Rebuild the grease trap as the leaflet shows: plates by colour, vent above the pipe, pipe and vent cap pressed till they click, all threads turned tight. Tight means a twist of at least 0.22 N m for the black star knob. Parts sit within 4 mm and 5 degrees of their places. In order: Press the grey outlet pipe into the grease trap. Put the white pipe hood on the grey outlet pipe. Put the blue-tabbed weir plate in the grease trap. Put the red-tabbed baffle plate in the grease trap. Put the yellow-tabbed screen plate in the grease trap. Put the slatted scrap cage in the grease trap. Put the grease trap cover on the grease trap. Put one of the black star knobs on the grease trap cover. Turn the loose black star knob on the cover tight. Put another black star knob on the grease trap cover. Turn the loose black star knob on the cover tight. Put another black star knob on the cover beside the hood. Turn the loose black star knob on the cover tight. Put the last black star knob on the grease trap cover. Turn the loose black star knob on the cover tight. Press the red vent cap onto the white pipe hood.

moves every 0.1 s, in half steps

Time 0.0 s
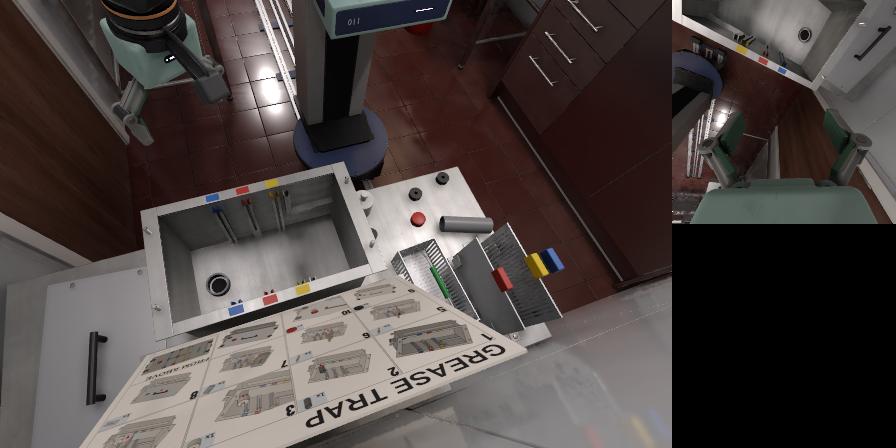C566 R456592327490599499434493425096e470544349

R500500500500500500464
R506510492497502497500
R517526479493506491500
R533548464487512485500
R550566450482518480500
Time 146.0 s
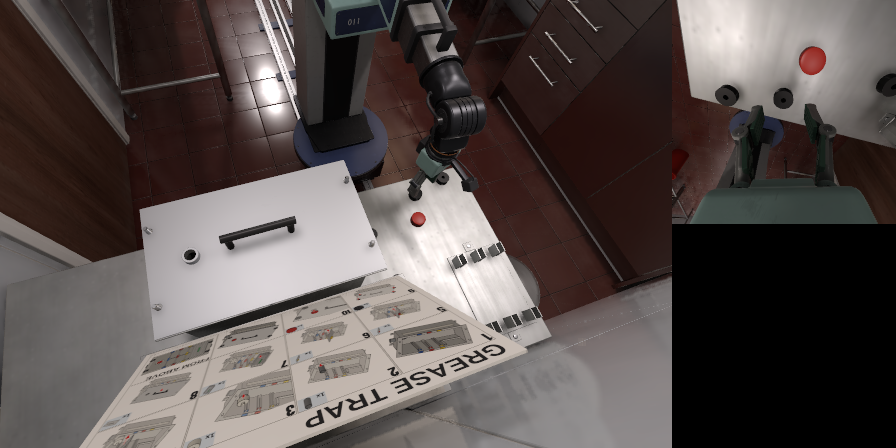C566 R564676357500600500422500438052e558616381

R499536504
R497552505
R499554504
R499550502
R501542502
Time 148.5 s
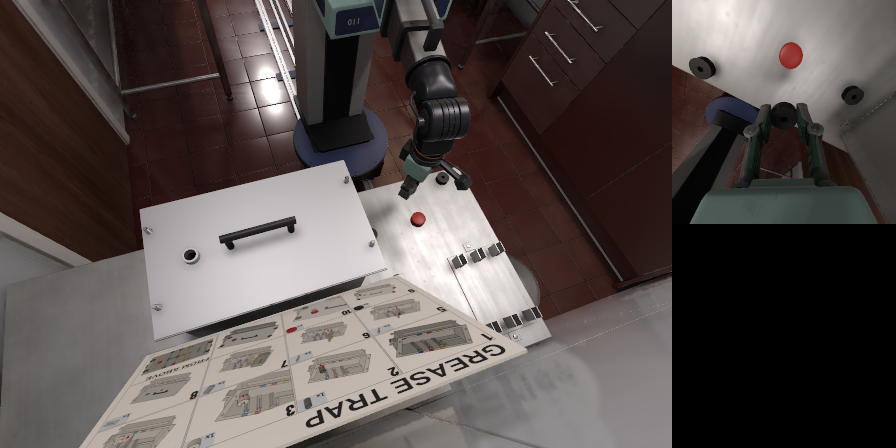C566 R553670350501600501443501418032e550612375

R440450457502452499500
R445452459501452502500
R452452464501452502500
R458452468501452502500
R465452472501452502500
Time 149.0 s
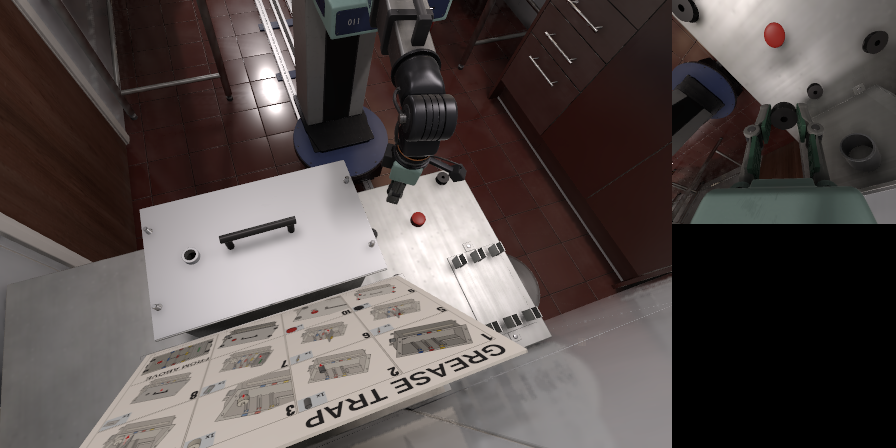C566 R542659342500600502476502403032e541603366

R471454477501452502500
R475454478501452502500
R478454481501452502500
R475452484501452502500
R468450488501452502500
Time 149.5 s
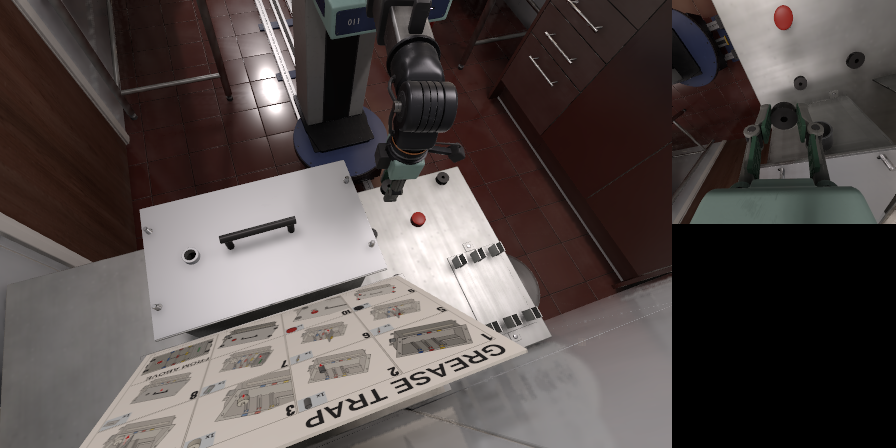C566 R536649338498600502512502401032e537595362

R459446493500452500500
R449442496498452499500
R440440500498452499500
R430438503499452498500
R426440504499454498500
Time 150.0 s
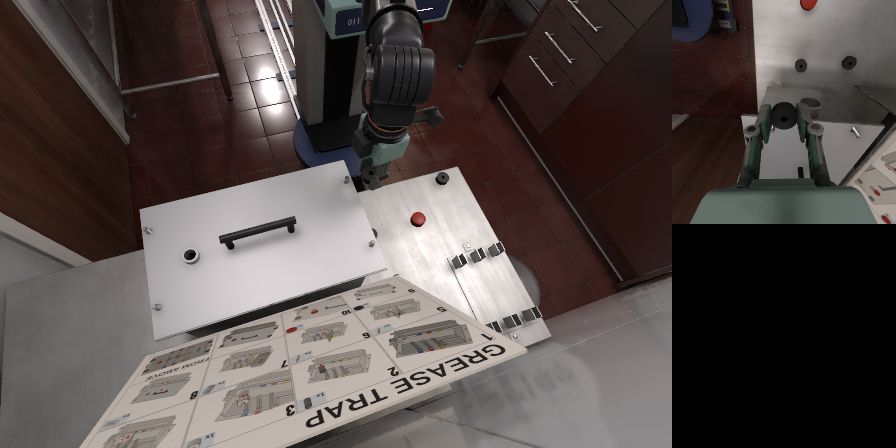C566 R524636337498600500547501412032e527584362

R429448506499458498500
R447478505499470498500
R470510502499480498500
R485524500
R494518500500496500500
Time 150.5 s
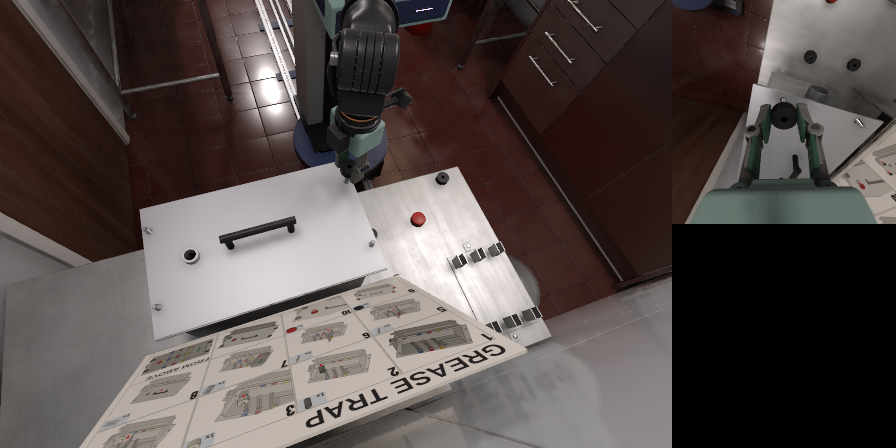C566 R515634338500600500562500422032e517581363

R498508501
hold
hold
hold
R500508500
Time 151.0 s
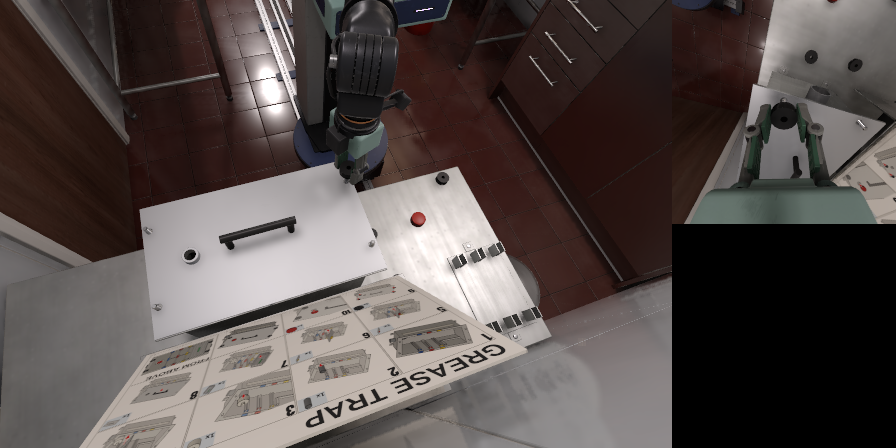C566 R515635338500600500563500422032e517582363

R499516498
R499524498
R499526498
R500520500
hold
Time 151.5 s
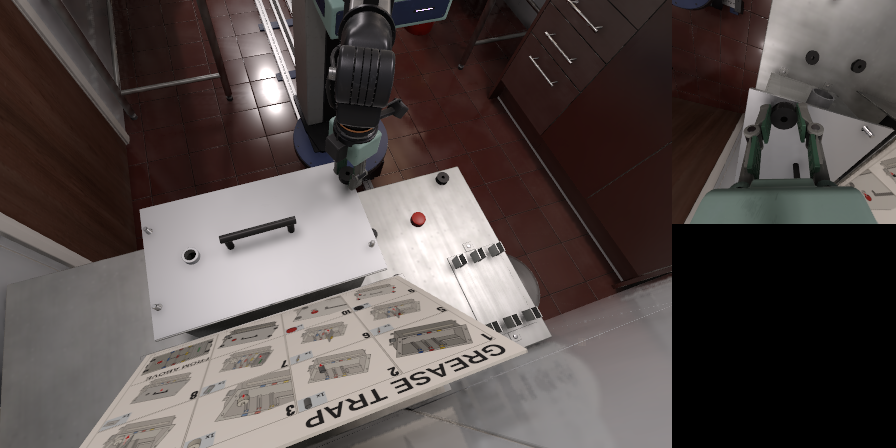C566 R515639338500600500562500422032e517586363

hold
hold
R500504500
R500510500500508500500
R500510500500544500500
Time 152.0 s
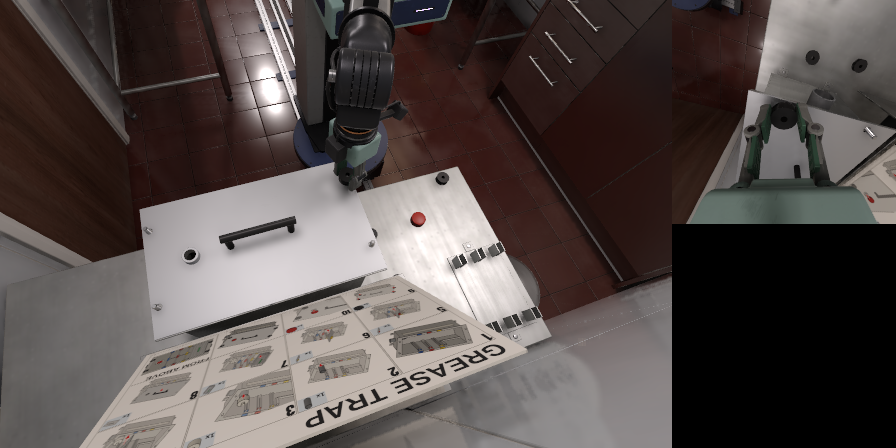C566 R515640338500600500560500420032e517586363

R500506500500588500500
R501500502500618500500
R501500502500630500500
R501500502500634500500
R501500502502634499500
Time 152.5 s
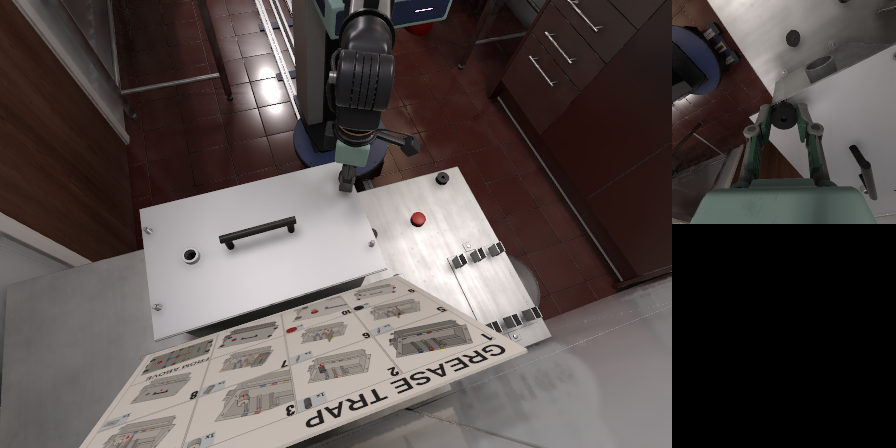C566 R515641337500600499486499401032e517587363

R499500502500634500500
R499500502500634500500
R499500502500636500500
R501500502499636498500
R501500502499636498500
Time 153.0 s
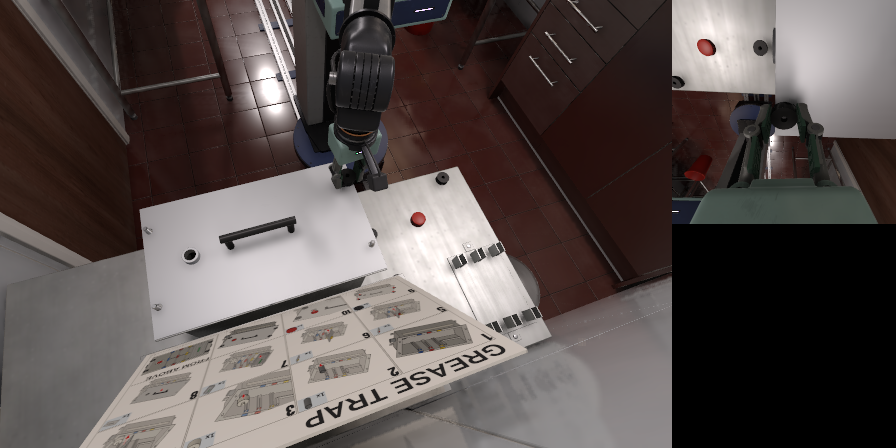C566 R515641337500600500405500469032e517587362

R501500502500634500500
R501500502500634500500
R501500502500634500500
R501500502499634498500
R501500502499634498500
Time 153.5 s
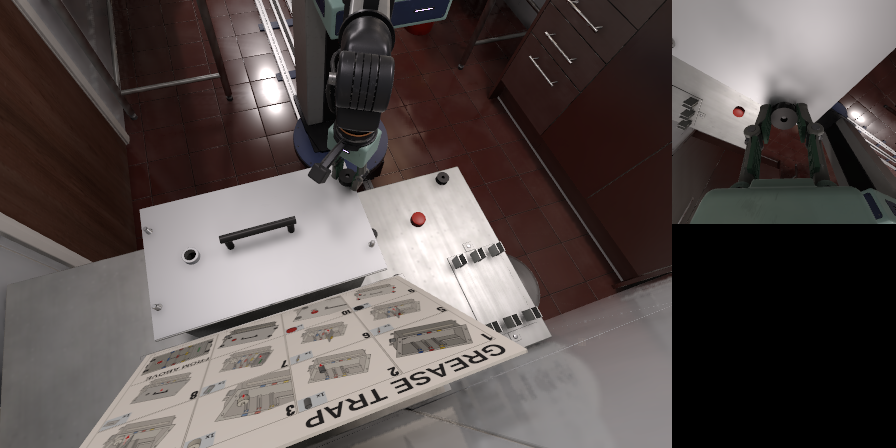C566 R515641337500600500417500556032e517587362

R501500502500636500500
R501500502500636500500
R501500502498634501500
R501500502498634501500
R501500502498634501500
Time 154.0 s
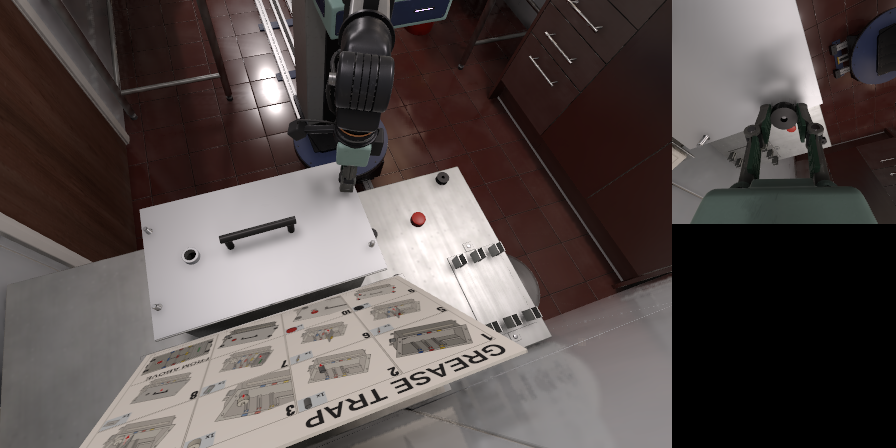C566 R515641337500600500514500599032e517587362

R501500502498636501500
R501500502498636501500
R501500502498634501500
R501500502498634501500
R501500502498626501500
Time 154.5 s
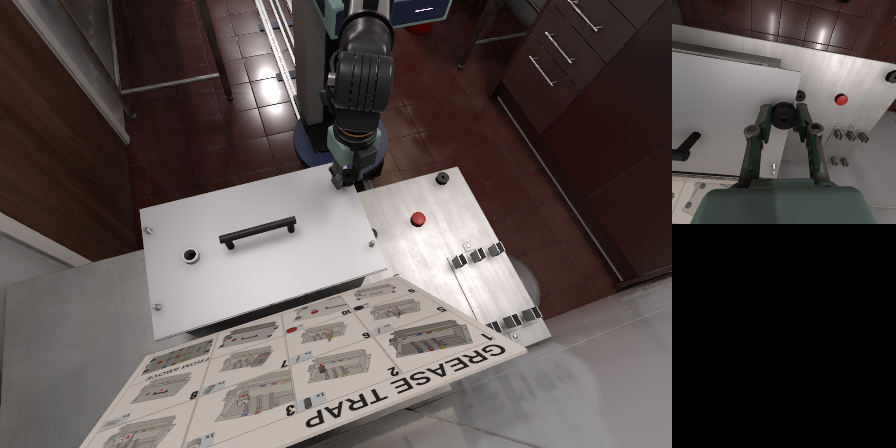C566 R515641337500600500591500541032e517587362

R501498502498590501500
hold
R501498502498516501500
hold
hold
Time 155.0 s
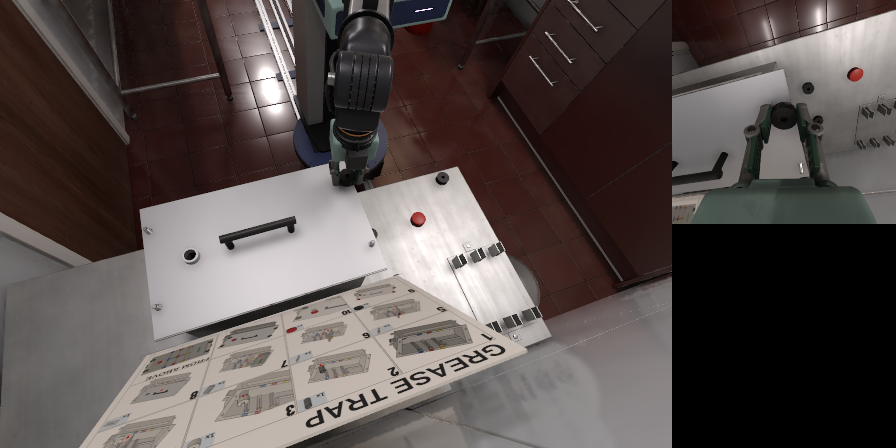C566 R515641338500600500599500512032e517587362

R501498502500490500514
R501498502500476500500
R501498502500442500500
R500498500498406501500
R499502498498382501500
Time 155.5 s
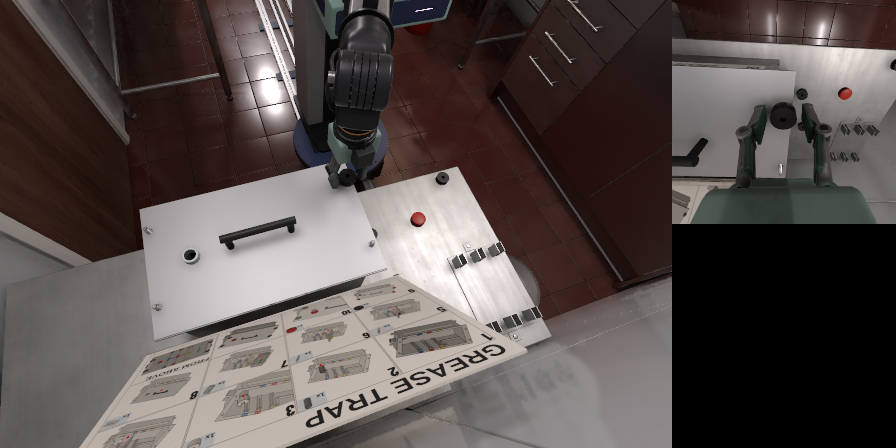C566 R515641338500600500588500548046e517587362

R499500498500374500500
R500500500501374502500
R500500500501372502500
R500500500500372500500
R500500500500372500500
